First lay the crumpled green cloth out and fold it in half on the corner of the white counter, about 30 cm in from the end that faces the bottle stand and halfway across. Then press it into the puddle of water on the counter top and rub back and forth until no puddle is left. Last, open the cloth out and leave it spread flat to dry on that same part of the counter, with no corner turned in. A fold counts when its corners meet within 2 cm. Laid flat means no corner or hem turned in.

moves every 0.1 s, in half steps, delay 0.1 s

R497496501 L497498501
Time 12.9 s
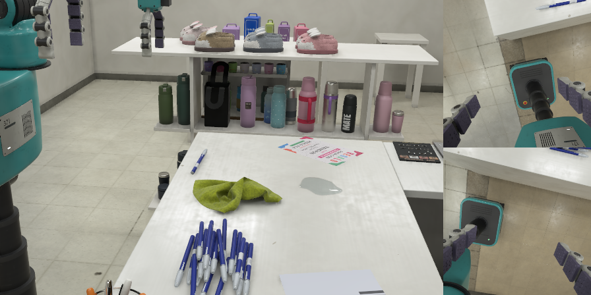C520 R432542483500600500486500401116e347448539 L458562593500600500486500401116e372450623

R497500501 L497502501
R497510501e503514499 L497512501e503514499
R497526503e503530499 L497526501e503530499
R499544504e503546499 L499544502e503546499
R499558504e505554498 L499558502e507556498
R499566502e506558496 L499564502e510558497
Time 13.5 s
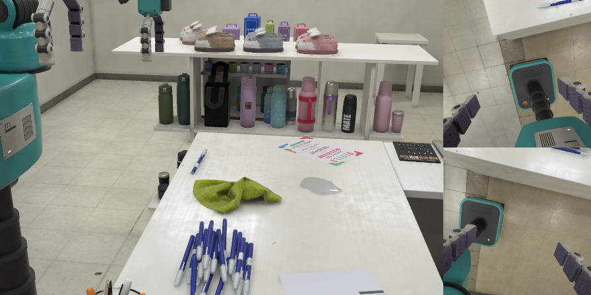C520 R432546483500600500486500401116e347452539 L458566593500600500486500401116e372453623

R497562501e506558496 L497562501e507558498
R497558501e503558497 L497558501e504558500
R497554501e503558499 L497554503e503558499
R497552501e503558499 L497552503e502558501
R497552501e503558499 L497552503e500558500
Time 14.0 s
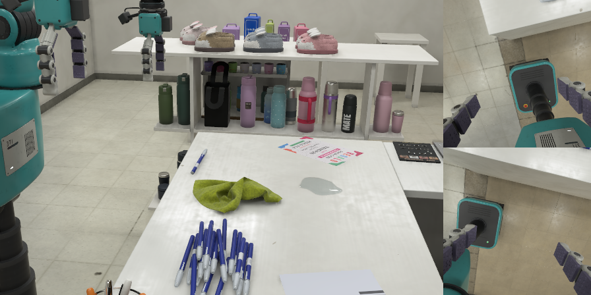C520 R432557483500600500486500401116e348463538 L458577593500600500486500401116e373464623

R497552501e503558499 L499554502e503558499
R497552501e503558499 L499554502e503558499
R497554501e503558499 L499556502e504558500
R499554502e503558499 L497554501e503558499
R499548504e500558500 L497546501e497558501
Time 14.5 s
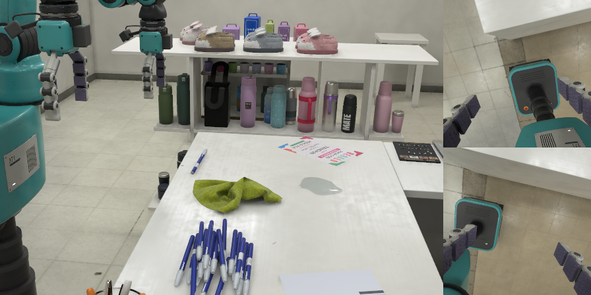C520 R432568483500600500486500401116e348474538 L458589593500600500486500401116e373476623

R499534504e497550501 L497534501e493550502
hold
hold
hold
hold
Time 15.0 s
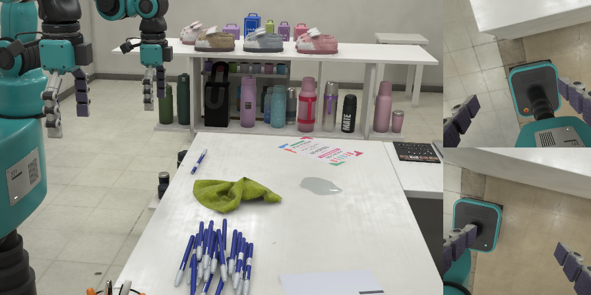C520 R432576483500600500486500401116e347483539 L458596593500600500486500401116e372484623

R516506502500482500460 L507498481498512499460
R536512501503462499460 L515498459498526499460
R559518501503438499460 L528498431497542497460
R575524500505420498500 L534500414497552497460
R580526502505410498460 L537500407495556496460
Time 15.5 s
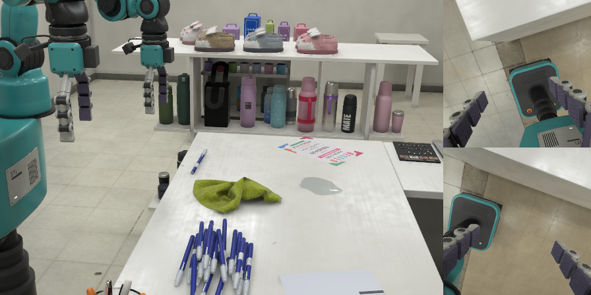C520 R437578483500600501502501400100e351483536 L460597588500600499476500403085e374485622

R582526503506406496460 L537498407495558496460
R580524504504404495460 L536498409494558498460
R578524503504404495462 L535498411494558498482
R577524505503402497500 L535500413494558498500
R578524503505402498500 L535500413495558496500
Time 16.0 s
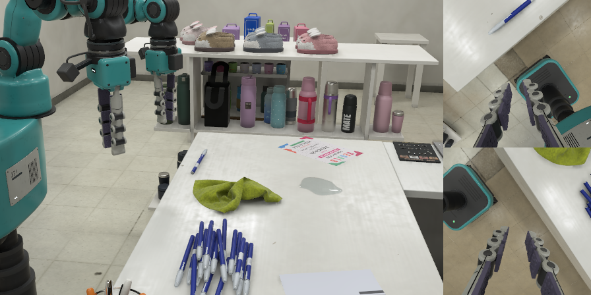C520 R453583483500600504561504421021e365486529 L468597570501600497441498420020e384488615

R578524503505402498500 L535500413495558496500
R578524503506404496500 L535498413495558496500
R580526504506404496500 L535498411493558495500
R581526505506404496500 L539498408493558495500
R585526506503402497500 L540498404493560495500
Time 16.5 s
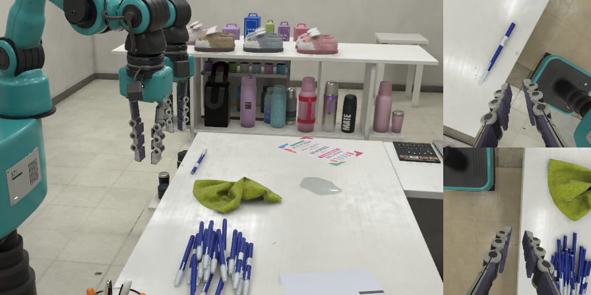C520 R469589483497600507597504475020e380492523 L475597552501600494414497449020e392493607

R590528506503402497500 L542500398494562498500
R597532504504402495500 L545506391494562498500
R602538506506404496500 L546512387495562496500
R600538505505410498500 L546518389495556496500
R592536506503420497500 L542518398495550496500
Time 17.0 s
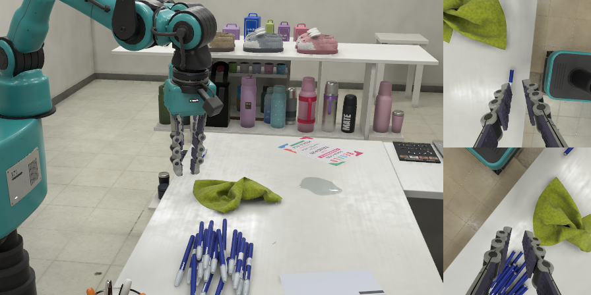C520 R487595484494600508591502541020e397502519 L484598531499600490401498489020e402502596

R574530506503434497500 L534516414494540498500
R555522506501450496500 L524512434494532498500
R535512504501468496500 L513506460496520499500
hold
L501498496499504497500
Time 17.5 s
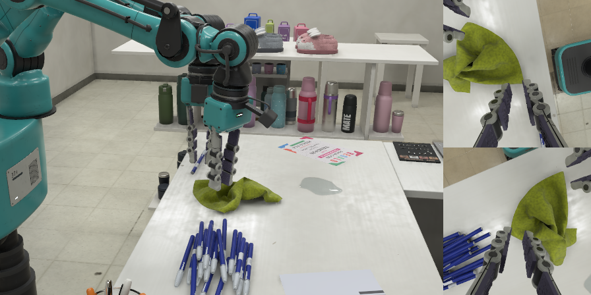C520 R502602484491599507565500576020e409515516 L491602514497599488401499517020e411514587

R499496502500498500500
L499496502
hold
hold
hold
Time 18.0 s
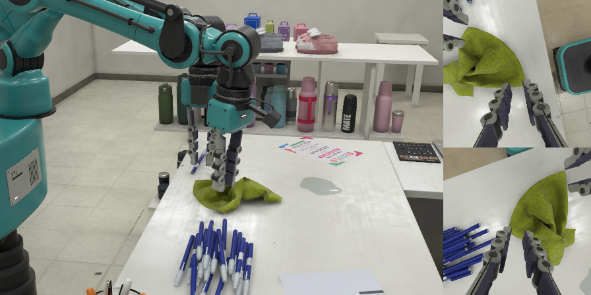C520 R503602484491599507563500578020e410516516 L491602514498599488402500518020e411515586

hold
R496492505 L496494505
hold
hold
L499494504
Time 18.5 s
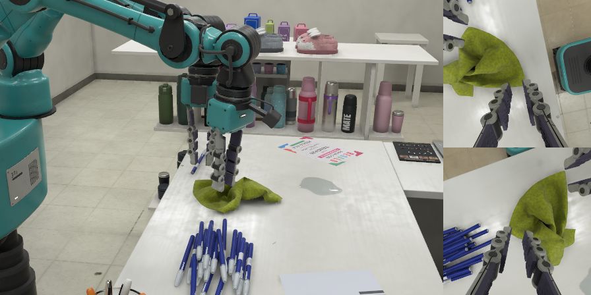C520 R503602484491599507563500578020e410515516 L491602514498599488402500518020e411514586

hold
hold
hold
R497516501500494500500 L497518501500506500500
R496536500502490501500 L497538501500510500500
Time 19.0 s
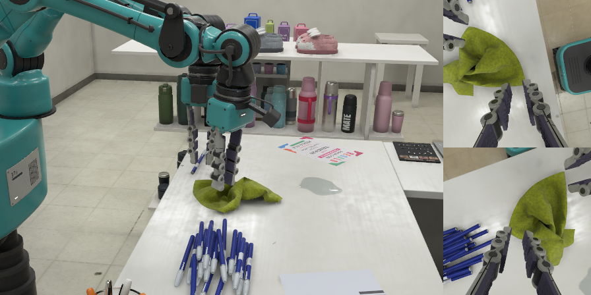C520 R503602485491599507563500578020e410515517 L491602514498599488402500518020e411514586

R496556500502488501500 L497556501500512500500
R497560501 L498558499500510500500
R497542501500494500500 L497544501
R497522503
hold
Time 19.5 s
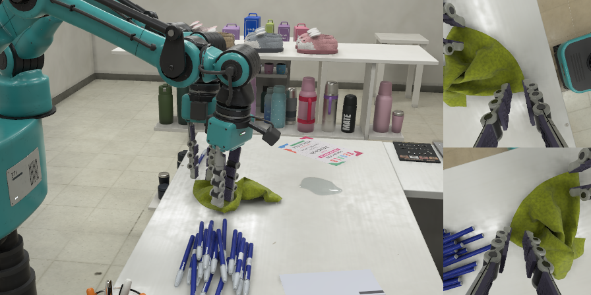C520 R502611484491599507558499581020e412518516 L491611513497599488403500524020e413518585

hold
hold
R499496502
R499498502 L499500502
R499502502 L499504502
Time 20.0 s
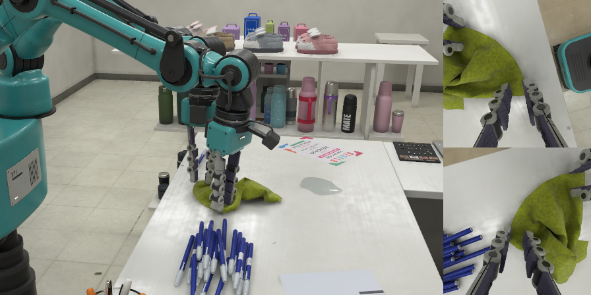C520 R502612484491599507557500582020e412519516 L491612514497599488403500525020e413518584

R499508502 L497508501
R499510502 L497510501
R497512501 L497512501
R497512503 L499512502
R499496502 L499496502
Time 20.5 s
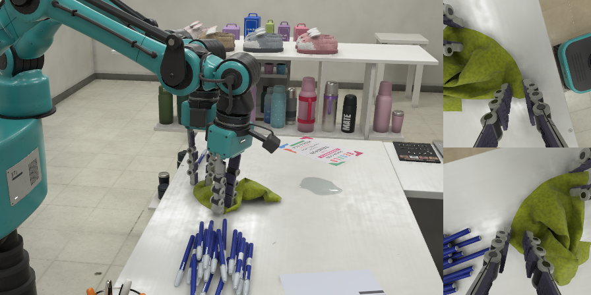C520 R502614484491599507558500582020e413519515 L491614514497599488403500525020e413519584

L499496502
hold
hold
R497496503
hold
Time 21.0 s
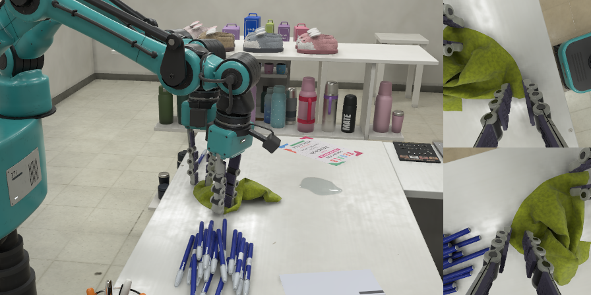C520 R502614484491599507558500582020e413520515 L491614514497599488403500525020e413519584

hold
R497498501 L499500502
R497500501
hold
hold
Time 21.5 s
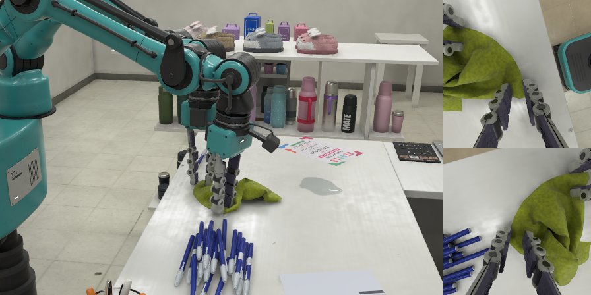C520 R502614484491599507557500582020e413519515 L491614514497599488403500525020e413519584

R499500502500500500490 L497502501500500500490
R499502502500500500490 L497502501500500500490
R499502502499500502490 L497504501500500500490
R499502502499500502493 L499504502499500502491
R499502504500500500495 L499502502499500502495
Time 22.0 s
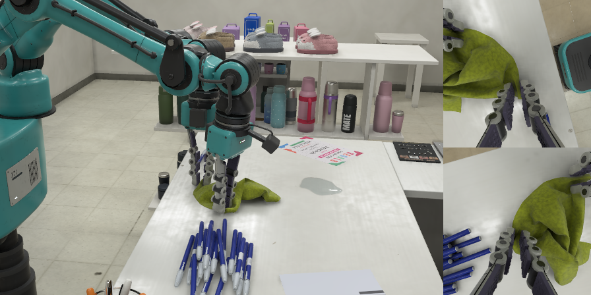C520 R502614484491599507558500582010e413520515 L491614514497599488403500525010e413519584

R499502502500500500495
hold
hold
hold
hold
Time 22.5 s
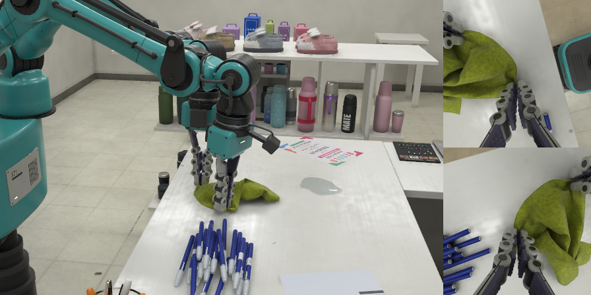C520 R502614484490599507557500582002e413520515 L491614514497599488403500525002e414519584

hold
R496480505500510500500 L498482506
R495458507500520500500 L500460513500498500500
R491432512500534500500 L499432519500496500500
R489414517500542500500 L500414528
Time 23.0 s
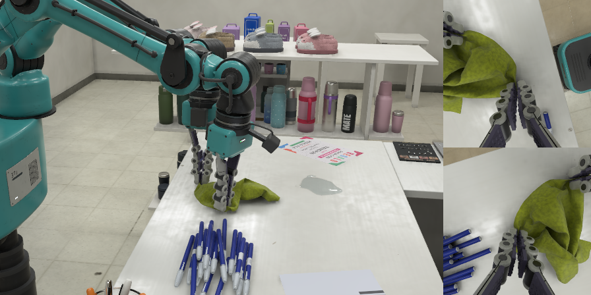C520 R502613485491599507561500580002e412519515 L491613514496599488403499525002e413518584

R485408524500548500500 L501406537498494499500
R483408530500550500500 L505410544
R480414535500552500500 L508414554500494500500
R478416541500552500500 L507418562500494500500
R476420542500552500500 L507420567500494500500
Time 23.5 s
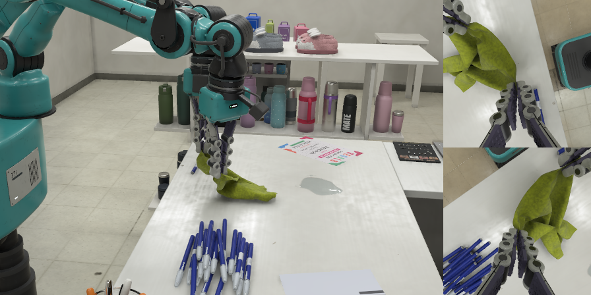C520 R500598488493599510580500560002e406510518 L492598520497599488402500522002e409510590

R475420544500550500500 L506422570501494498500
R475422544500550500500 L508422571
R476422547500552500500 L508422571500494500500
R474422546500552500500 L510424572
R474424546500552500500 L508424569500494500500
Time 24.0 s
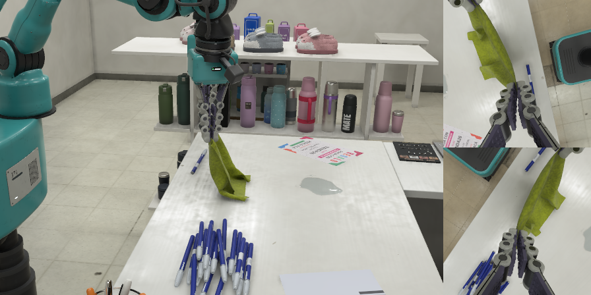C520 R495581497497599511597500525002e397501523 L494581534498599488402500518002e405503598

R476428542500548500500 L507430567
R480434537500542500500 L506434560501496498500
R482446532500534500500 L505446551500496500500
R486458525500526500500 L504458540
R490472515500518500500 L503472527
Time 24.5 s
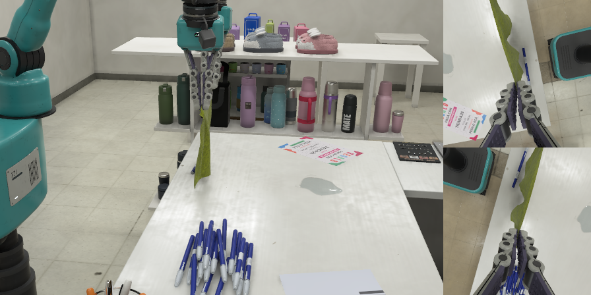C520 R491568505501599512600500494002e388495528 L496568546498599488401500515002e402498605

hold
hold
R496496499500500500500
hold
hold
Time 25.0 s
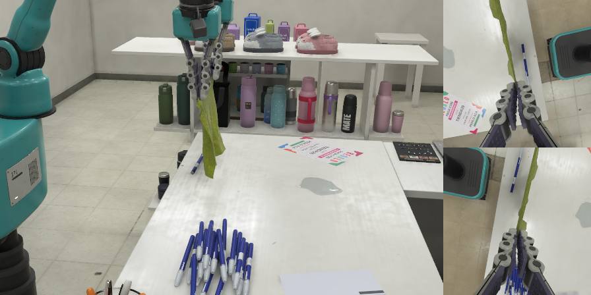C520 R490565507502599512599500486002e386493529 L496565549498599487401500514002e401498606

hold
hold
R499498497
hold
hold
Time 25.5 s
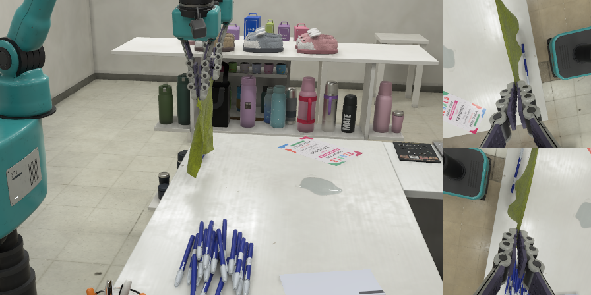C520 R490565507502599513599500486002e386493529 L496565549498599487401500514002e401498606

hold
hold
hold
hold
hold
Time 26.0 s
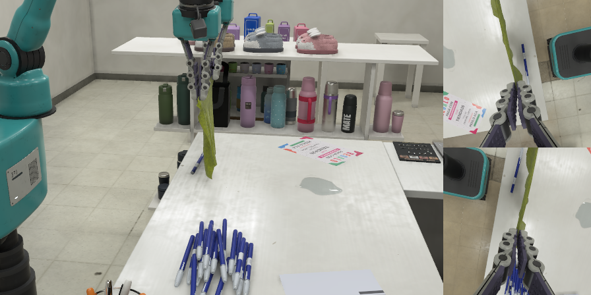C520 R490565507502599513599500486002e386493529 L496565549498599487401500514002e401498606

hold
hold
hold
hold
hold
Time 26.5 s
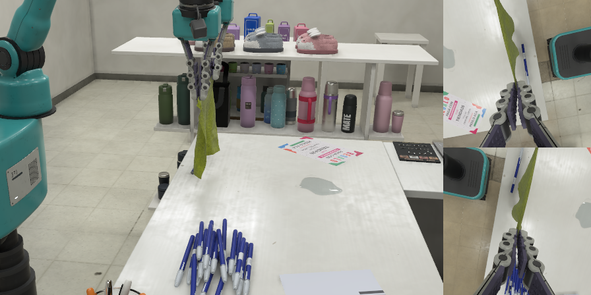C520 R490565507502599513599500486002e386493529 L496565549498599487401500514002e401498606

hold
hold
hold
hold
hold
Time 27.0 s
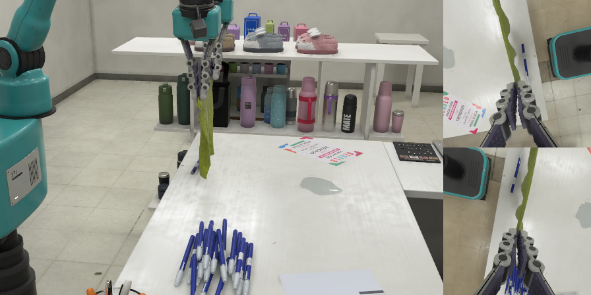C520 R490565507502599513599500486002e386493529 L496565549498599487401500514002e401498606

hold
R514516497 L513516500
R529534496 L529536498503500499500
R552560492498498499500 L551562494501498496500
R568578489499498497500 L569580492
